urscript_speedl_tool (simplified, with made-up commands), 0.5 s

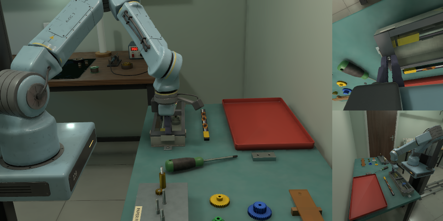R -14 444 958, 1 100 -1, 13 0 99, 8. Base. Camera 498, -2 37 93, 100 5 0

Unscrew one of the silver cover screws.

speedl(in_tool([-0.007, 0.004, 0.000, 0.01, 0.01, -2.23]), a=5)
rq_move(255)
set_base([0.000, 0.000, 0.000])
